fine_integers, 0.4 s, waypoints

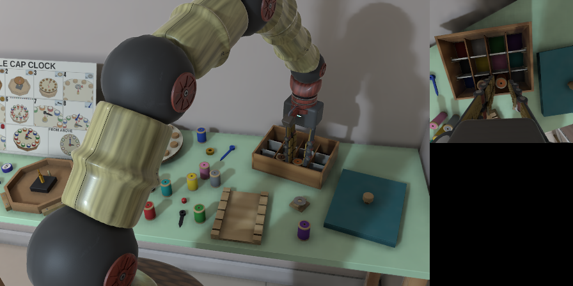R 728 -154 71, 0 1 -100, -26 -97 -1, 34. Base. Camera -217 -280 843, 74 29 -61, 33 -94 -5
72759,-15408,7144,-31029,4035,62,3381,0,0,0

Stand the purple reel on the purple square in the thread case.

69925,-16392,10144,-31088,4027,160,4283,30,-12,0
